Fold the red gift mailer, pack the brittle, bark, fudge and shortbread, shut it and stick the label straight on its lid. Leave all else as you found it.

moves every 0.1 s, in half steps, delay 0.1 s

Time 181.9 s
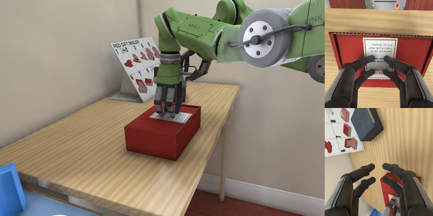C520 R524547469451581533566559453016t518484646i518516647m482516647r482484646e615532416 L507567425497600502460500408018t518517646i518484646m482483646r482518646e552510360

L534512483t500501501
L530512483i500497501
L521512487
L513508490t500503500i500497501m500498500r500502500
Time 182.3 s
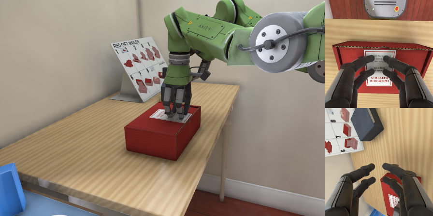C520 R524548469451581533566559453016t518484646i518516647m482516647r482484646e615532416 L513567422496600502460500408018t518516646i518482646m482482646r482517646e556511356

L503482486t500503501
L493448477
L467436453t501500500i500501500m500500501
L446452423t500499500m500501500r500499500
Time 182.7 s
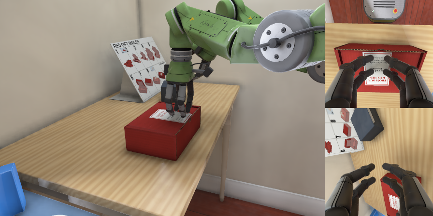C520 R524548469451581533566559453016t518484646i518516647m482516647r482484646e615532416 L513562419497600501460500408023t518519647i518480647m482481647r482519647e557509354

L432462405r500499500
L430466401t500499500
L428468402m500501500
L429468404e480494474
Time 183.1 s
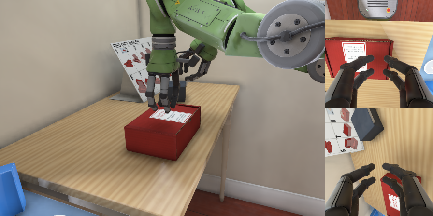C520 R524547469451581533566559453016t518484646i518516647m482516647r482484646e615532416 L500553401497600502460500408021t518518647i518481647m482481647r482518646e554507346

L432468405e477494477
L433468407e474490480
L454478437e481490486
L482490473e491496495
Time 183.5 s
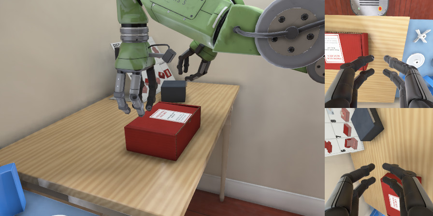C520 R524547469451581533566559453016t518484646i518516647m482516647r482484646e615532416 L485547381498600502460501408021t519518647i518481647m482482647r482518646e550505341

Le500500500
hold
hold
hold
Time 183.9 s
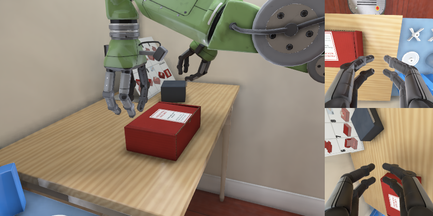C520 R524547469451581533566559453016t518484646i518516647m482516647r482484646e615532416 L482546378497600501460500408021t519518647i518481647m482482647r482518646e548504340

hold
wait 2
L499498498
hold
hold
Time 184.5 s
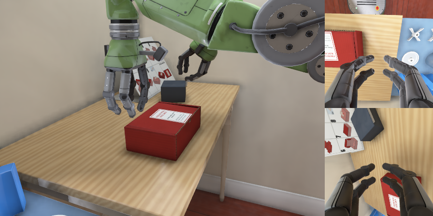C520 R524547469451581533566559453016t518484646i518516647m482516647r482484646e615532416 L482546378497600501460500408021t519518647i518481647m482482647r482518646e548504340

L502500499
hold
hold
hold
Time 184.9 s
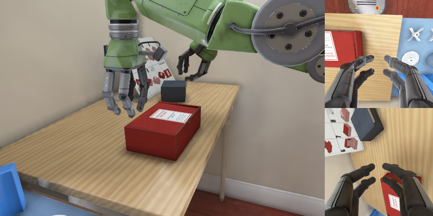C520 R524547469451581533566559453016t518484646i518516647m482516647r482484646e615532416 L482546378497600501460500408021t519518647i518481647m482482647r482518646e548504341

hold
hold
hold
hold
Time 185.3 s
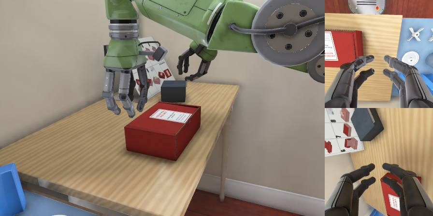C520 R524547469451581533566559453016t518484646i518516647m482516647r482484646e615532416 L482546378497600501460500408021t519518647i518481647m482482647r482518646e548504341

done
